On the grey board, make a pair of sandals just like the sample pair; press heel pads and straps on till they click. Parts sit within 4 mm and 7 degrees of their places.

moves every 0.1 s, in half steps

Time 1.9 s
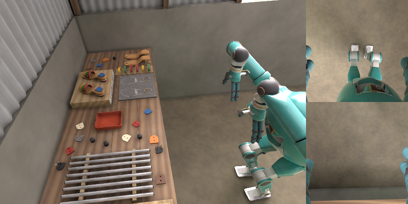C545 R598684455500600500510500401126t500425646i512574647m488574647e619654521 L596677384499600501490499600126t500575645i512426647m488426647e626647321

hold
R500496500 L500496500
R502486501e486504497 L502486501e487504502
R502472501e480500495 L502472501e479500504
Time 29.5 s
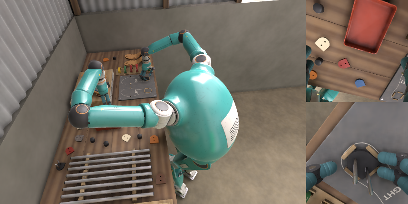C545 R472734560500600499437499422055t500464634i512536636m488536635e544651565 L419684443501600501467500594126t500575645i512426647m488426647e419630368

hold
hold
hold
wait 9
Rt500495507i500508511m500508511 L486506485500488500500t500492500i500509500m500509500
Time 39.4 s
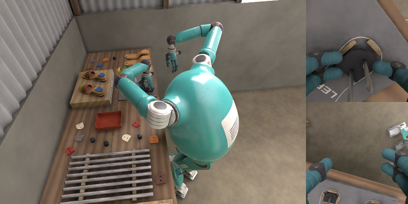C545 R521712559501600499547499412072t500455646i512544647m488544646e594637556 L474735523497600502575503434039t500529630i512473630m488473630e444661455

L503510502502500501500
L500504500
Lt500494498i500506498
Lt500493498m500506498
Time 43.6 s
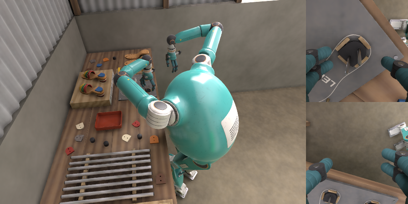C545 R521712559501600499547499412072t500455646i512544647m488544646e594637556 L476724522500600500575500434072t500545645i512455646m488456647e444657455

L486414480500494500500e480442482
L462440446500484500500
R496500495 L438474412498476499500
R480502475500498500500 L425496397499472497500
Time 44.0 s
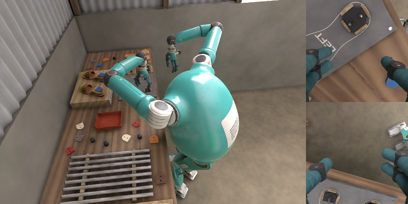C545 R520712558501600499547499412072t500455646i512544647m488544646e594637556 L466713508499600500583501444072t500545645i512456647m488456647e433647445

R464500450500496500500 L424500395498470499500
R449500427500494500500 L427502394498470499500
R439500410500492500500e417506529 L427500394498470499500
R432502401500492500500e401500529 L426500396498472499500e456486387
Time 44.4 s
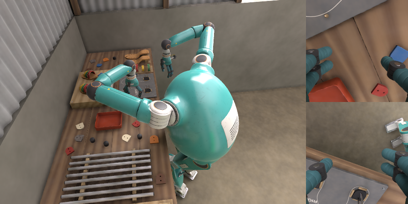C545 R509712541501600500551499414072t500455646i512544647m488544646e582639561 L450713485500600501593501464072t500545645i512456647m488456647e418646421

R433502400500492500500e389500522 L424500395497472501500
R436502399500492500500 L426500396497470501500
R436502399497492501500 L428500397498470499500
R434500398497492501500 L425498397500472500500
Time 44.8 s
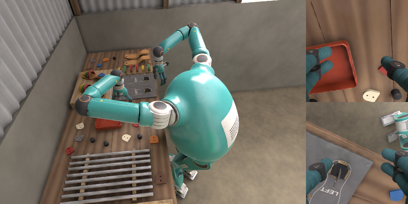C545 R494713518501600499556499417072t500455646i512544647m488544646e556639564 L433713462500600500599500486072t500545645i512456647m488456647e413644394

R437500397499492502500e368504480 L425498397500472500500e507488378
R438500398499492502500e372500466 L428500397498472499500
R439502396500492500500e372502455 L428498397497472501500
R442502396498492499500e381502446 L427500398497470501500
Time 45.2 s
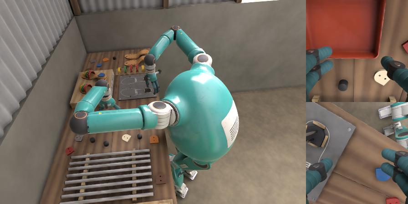C545 R481713495501600500561499421072t500455646i512544647m488544646e527640557 L417713439500600500600500507072t500545645i512456647m488456647e416641368

R443500394497492501500 L425500397500470500500
R445500395499492502500 L427498398500472500500
R445500395499492502500 L428498399499472502500
R446500393499492502500 L431500403499474502500
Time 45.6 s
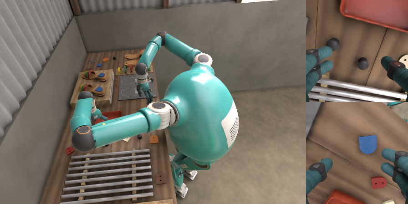C545 R469713472501600500566499425072t500455646i512544647m488544646e504641541 L401713417500600500596500529072t500545645i512456647m488456647e425640349

R447502391499492502500 L433498407499474502500
R449504391499492502500 L438498412499476502500
R452510394499492502500 L441500418500478500500
R460532413499494502500 L442500421500478500500
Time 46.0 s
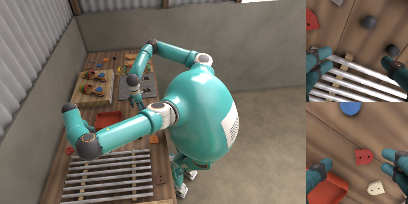C545 R458715448501600500570499429072t500455646i512544647m488544646e488644520 L387712398500600500589500546072t500545645i512456647m488456647e431639340

R470556435498496499500 L441498418497476501500
R481562464e482530460 L441498418497476501500
R494552487499498502500e493522484 L445498423499478502500
R499528497 L454500435499482502500
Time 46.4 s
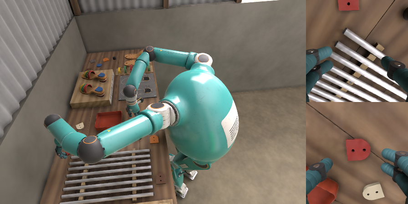C545 R455727441501600500571499430072t500455646i512544647m488544646e483650510 L375712381500600500580500560072t500545645i512456647m488456647e434639337

R502510501 L466500451499488502500
R499500502 L480500475499494502500
hold
L500500500
L502500501500500500500
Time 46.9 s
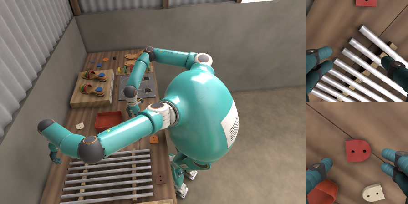C545 R455727441501600499571499430072t500455646i512544647m488544646e483651510 L372712376499600499577501564072t500545645i512456647m488456647e434639337

R500502500t500503496i500496495m500496495 Lt500499499i500501499m500501499
R503518499502500504500t500505494i500495493m500495493 Lt500496500i500503500m500503500
R503536499504502505500t500505493i500496493m500495493 L500502500t500499499i500501498m500501498
R503550499504502505500t500505493i500496493m500496493 Lt500497500i500503500m500503500
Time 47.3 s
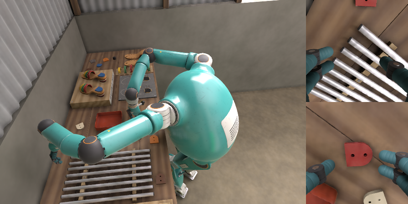C545 R455732441498600502571502429061t500460639i512538640m488538639e483653509 L372712376499600499577501564067t500542644i512458646m488458646e434639337

R503554499t500503494i500496493m500496493 Lt500494499i500505500m500505500
R501546498502500501500t500503496i500496493m500496493 Lt500501499i500499499m500499499
R500532500t500502497i500496494m500496494 Lt500503499m500498499
R500520500t500502498i500495497m500495497
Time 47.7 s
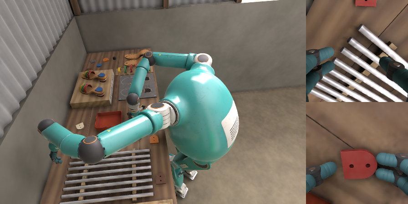C545 R455740442496600503571505429051t500464632i512532631m488532631e482657507 L372712376499600500577501564067t500542643i512458645m488458645e434639337

R504518498t500503498i500495499m500495499
R504516498t500504498i500495500m500495500
Rt500506498i500495500m500495500 L498500499
Rt500505499i500496501m500496501
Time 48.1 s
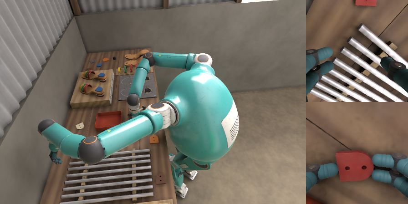C545 R456741441497600502571503430042t500467629i512527629m488527629e482658507 L372712376499600499577501564069t500543643i512457645m488457645e434639337

Rt500499501i500496501m500496501
R498510503502502501500t500501501i500500501m500500501
Rt500504500i500498500m500498500
Rt500508499i500496500m500496500
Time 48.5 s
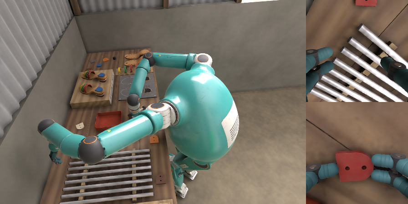C545 R456741441497600502571504429041t500468629i512526629m488526629e482658507 L372712376499600500577501564069t500543643i512457645m488457645e434639337

L495500504
Rt500509497i500493499m500493499 L484502523
R498506503 L472504546
R498484503 L456506569e452510560
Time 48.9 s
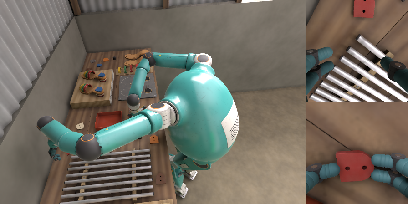C545 R456741441497600503570504429040t500469629i512526629m488526629e482658507 L367713382500600500577501564069t500543643i512457645m488457645e430641341

R499456506500498500500 L448512583e443516576
R504428509498494499500 L458532570
R508416514499490497500 L474562542
R511414518499486497500 L484562523
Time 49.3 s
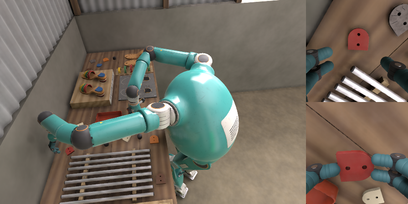C545 R457725443498600502574502433039t500469629i512526630m488526630e483650511 L359722396500600499577500564069t500543643i512457645m488457645e421646354

R512418519498484496500 L493546512
R511432518498486496500 L498524503
R508452514498490496500
R505474507499494497500
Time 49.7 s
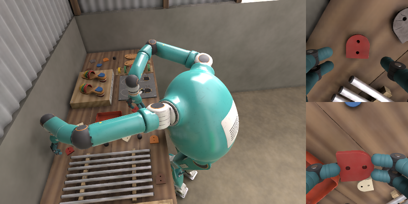C545 R459712447500600500580499440039t500469629i512526630m488526630e487643516 L359726397500600500577501564069t500543643i512457645m488457645e419648356

hold
hold
hold
L500518500502498497500t500497496i500504494m500504494
L501538503505498496500t500495493i500505493m500505493
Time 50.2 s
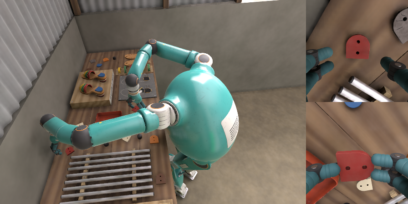C545 R459712447501600500580499441039t500469629i512526630m488526630e487642516 L359727396500600500577500564067t500543643i512458644m488459644e419649357

L501554503505500496500t500495493i500505493m500504493
L500556500502500497500t500496494i500504493m500504493
L500546500i500505493m500504493
L500532500i500505494m500505494
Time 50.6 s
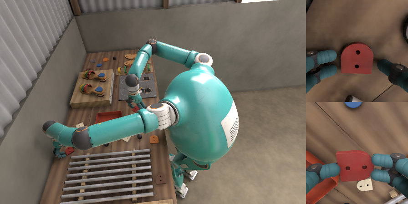C545 R459712447501600500580499441039t500469629i512526630m488526630e487642516 L359738397503600502576496565054t500536634i512466634m488466634e417654359

L503522499t500499498i500505497m500505497
L499520497t500498498i500505499m500505499
L498518496498500499500t500496498i500505500m500504500
Lt500494498i500505500m500505500
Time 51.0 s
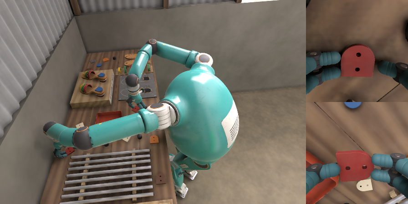C545 R459712447501600500580499441039t500469629i512526630m488526630e487642516 L359739397503600503576496564046t500535630i512472630m488472630e417655359

Lt500495499i500504501m500504501
Lt500496500i500504502m500504502
Lt500500501i500500501m500500501
Lt500497500i500502500m500502500
Lt500494499i500504499m500505499
Rt500507498i500492497m500492497 Lt500493498i500505499
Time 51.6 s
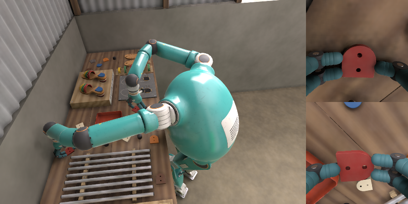C545 R459712447501600500580499441039t500469629i512526630m488526630e487642516 L358740397502600503576497565040t500531630i512474629m488474629e417655359

Lt500492497i500507499m500508499
L504506500
L503484502
L503456502501502498500i500507499
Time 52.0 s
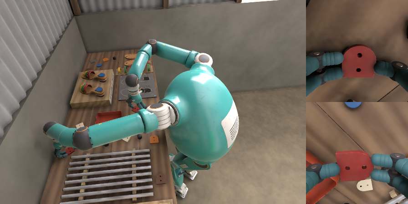C545 R459712447501600500580499441039t500469630i512526630m488525630e487642516 L359739397503600502576496564039t500531629i512475629m488475630e417654359

L505418503500510500500
L510396506500520500500e513454482
R500500500 L516402512502538501500e516456484
L522420515502556501500
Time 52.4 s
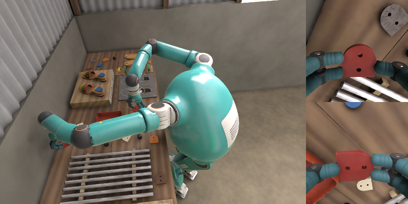C545 R459712447501600500580499441039t500469630i512526630m488525630e487642516 L361719398502600503586497551039t500531630i512475630m488475630e420646355

L529454519499572502500
L534480522501582503500
L536496525501584503500
L532496521501578503500
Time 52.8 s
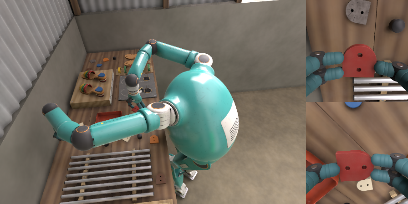C545 R459712447501600500580499441039t500469630i512526630m488525630e487642516 L368712403501600501600500495039t500531630i512475630m488475630e422643352

L525498517500562500500
L517500510500542500500
L509500505500522500500
hold
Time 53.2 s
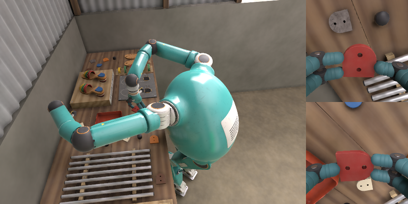C545 R459712447501600500580499441039t500469630i512526630m488525630e487642516 L372712405500600501592501461039t500531630i512475630m488475630e423643351

hold
hold
B503496500
B507490500
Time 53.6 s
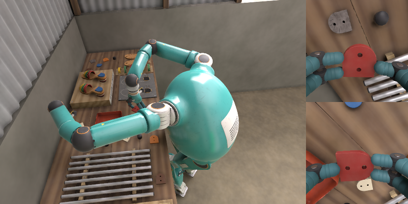C545 R459712447501600500580499441039t500469630i512526630m488525630e487642517 L372712405500600501592500461039t500531630i512475630m488475630e423643351

L500500504 B513484500
B518478499
B522472499
B524469499
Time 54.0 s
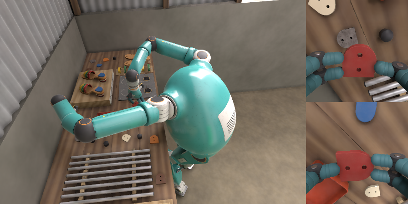C545 R458712459501600500580499440039t500469630i512526630m488525630e486642529 L371712418500600501592500461039t500531630i512475630m488475630e422643363

B526467499
B526466499
B526467499
B524469499
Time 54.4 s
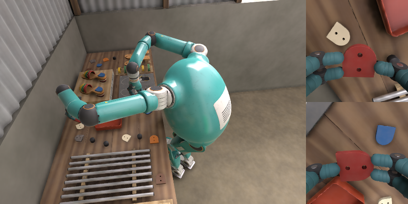C545 R458712478501600500580499440039t500469630i512526630m488525630e486642548 L371712437500600501592500461039t500531630i512475630m488475630e421643382

B521473500
B518478500
B513484500
B508490499
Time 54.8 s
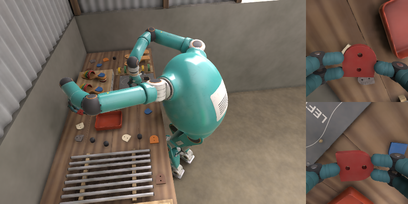C545 R457712491501600500580499440039t500469630i512526630m488525630e485642561 L370712450500600501592500461039t500531630i512475630m488475630e421643395

hold
hold
hold
hold
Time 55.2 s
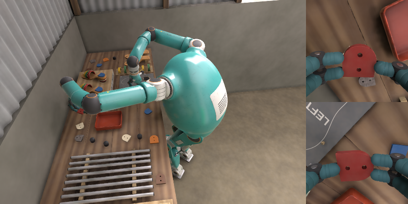C545 R457712492501600500580499440039t500469630i512526630m488525630e485642562 L370712451500600501592500461039t500531630i512475630m488475630e420643396

hold
hold
hold
R502500504 L503498502500502500500
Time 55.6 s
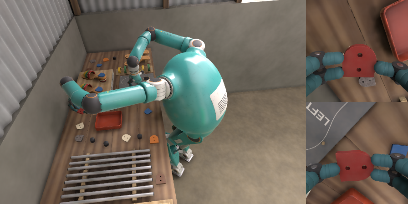C545 R457712492501600500580499440039t500469630i512526630m488525630e485642562 L370712451500600501592500461039t500531630i512475630m488475630e420643397

R514500528500492500500 L525490521500508500500
R528500560500484500500 L552482541500516500500
R543500586500478500500 L576472561500524500500
R552500603500474500500 L592466573500530500500
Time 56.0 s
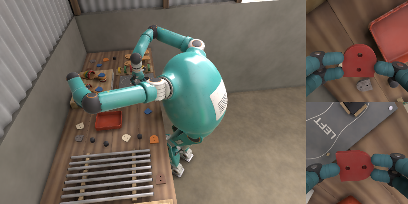C545 R463712504501600500586499449039t500469630i512526630m488525630e491642573 L380708459500600501587501450039t500531630i512475630m488475630e421642396

R556500612500472500500 L598468579500532500500
R556500612501472498500 L598474579500532500500e487490532
R554500611501472498500e598496583 L600478580501532498500e482492543
R554500611501472498500e608494577 L601482581501532498500e478492554
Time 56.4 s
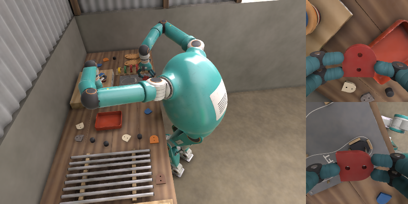C545 R474712529501600499595499468039t500469630i512526630m488525630e511643594 L402702477499600501572501431039t500531630i512475630m488475630e418640403

R555500610502472501500e617498569 L601490581501532498500
R555502610503472499500e620498557 L601500581499534497500
R553500606501474498500 L601510581500534500500
R549500599501474498500 L600520580500532500500
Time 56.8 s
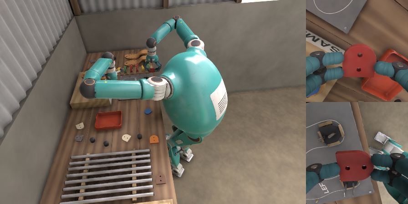C545 R486711553501600500599499488039t500469630i512526630m488525630e537642607 L424702494499600501552501415039t500531630i512475630m488475630e413639420

R546500593501476498500 L599526577501532498500
R543500586501478498500 L596526578501532498500
R534500570500482500500 L598528579500532500500e503516621
R525500553502486501500 L598530579500532500500e513512623
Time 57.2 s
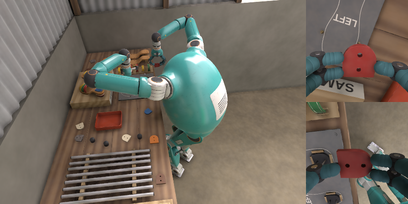C545 R495712571501600499600499505039t500469630i512525630m488524630e559642610 L446708512500600500530501405039t500531630i512475630m488475630e411643445

R514500528t500508498i500492497m500492496 L595530575502530501500e524516620
Rm500492497 L587532570503528499500e531520607
R500500500t500509498 L564538550501520498500
Ri500493498 L535538527501512498500
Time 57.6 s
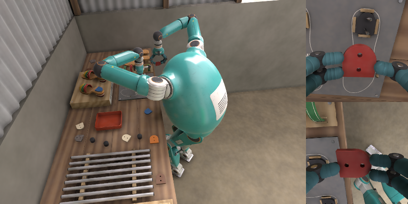C545 R497712575501600500600499508038t500468631i512524629m488523629e563642610 L464715526500600500511501401039t500531629i512475630m488475630e417647469

L515526511
Lt500492498m500507497
hold
hold
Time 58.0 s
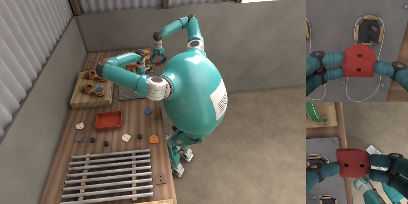C545 R497712575501600500600499508038t500468632i512524629m488523629e563642610 L466718528500600501508501400039t500531630i512476630m488475630e418649471

L515504490497504501500
Rt500510496m500494498 L530510483496508500500
L534512480494508499500
L529510482494506499500
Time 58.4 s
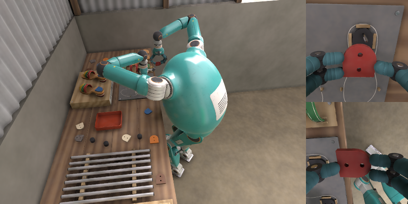C545 R497712575501600500600499507038t500468632i512524629m488523629e563642610 L471720525500600498504498400039t500531630i512476630m488475629e419651473

L518510489
L507512495
L503514499
L500516500
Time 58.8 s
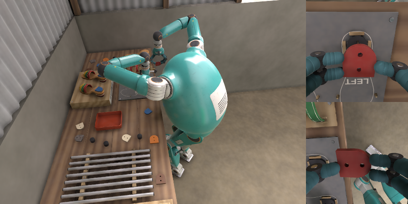C545 R497712575501600500600499507038t500468632i512524629m488523630e563642610 L473723523501600497503497400039t500531630i512476630m488475629e419652474

L500530500
L500544500
L500550500
Rt500510495i500494499 L500548500
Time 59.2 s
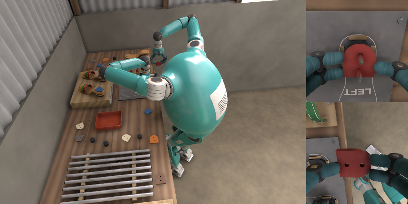C545 R497712575501600500600499507038t500468632i512524629m488523630e563642610 L473731523501600497503497400039t500531630i512476630m488475629e419658475

L500530500
hold
hold
hold
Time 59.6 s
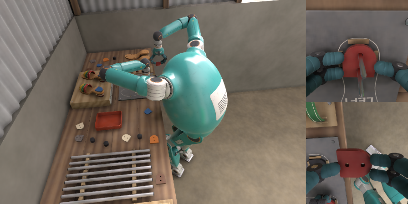C545 R497712575501600500600499507038t500469631i512524630m488524630e563642610 L473735523501600497503497400039t500531630i512476630m488475629e420660475

Lt500496499i500503499m500503499
L500498500t500499500i500501500m500501500
L500496500t500501502i500499500m500499500
L500490500t500502503i500497500m500497500
L500464500t500503506i500496500m500496500e500470500
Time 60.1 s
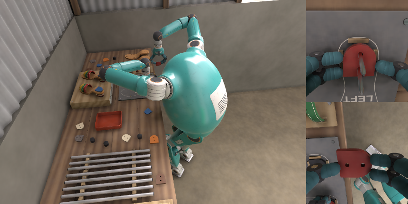C545 R497712575501600500600499507038t500469631i512524630m488524630e563642610 L474733523501600497503497400043t500534633i512474630m488473630e419659475

L500436500t500506509i500488508m500488509
R500498500 L494412499499496502500t500513512i500485516m500486516
R496498495 L484408488499486502500i500488514
R478502478 L449438464499452502500t500505504m500495507
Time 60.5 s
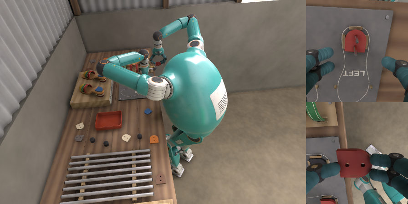C545 R496711574501600500600499507038t500469631i512524630m488524630e562642610 L471715521500600497512497401071t500546645i512458645m488458645e418648472

R455504458e430504502 L416474438499420502500t500500501i500496503m500496503
R430504437e397504495 L397496426501406503500
R417508423e379510486 L397500423500404504500i500497501m500497501
R420518422498498499500e379520477 L400502425498404503500t500501500
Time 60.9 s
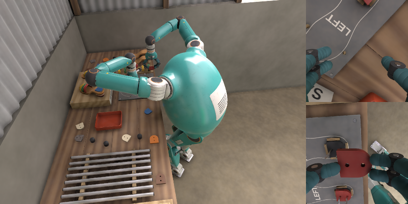C545 R481713560501600501600499508038t500469631i512524630m488524630e541644608 L449714505500600497574498432073t500545645i512455647m488455646e411644447

R428524432e393518469 L401498428499404502500
R449534452 L397500426501404503500
R473538475 L397502426500404504500
R490526490 L399500427498404503500e522490404
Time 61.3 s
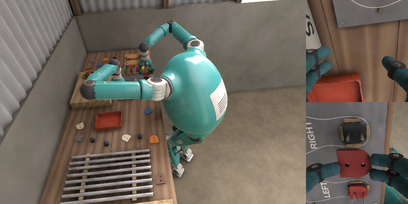C545 R472720551502600500600498508038t500469631i512524630m488524630e524648603 L426714489501600498600499499075t500546646i512455647m488455646e412643420

L399498427498404503500e526486414
L397498426498404503500e527490424
L399500427498406503500
L399502427498404503500
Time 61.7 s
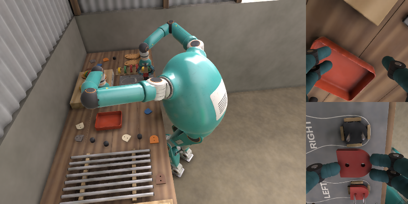C545 R471721551501600500600499508038t500469631i512524630m488524630e524649603 L404713473501600498575500567075t500546646i512455647m488455646e418641403

L399500427500404504500
L397500426500406504500
L397500426498406503500
L397500426498404503500
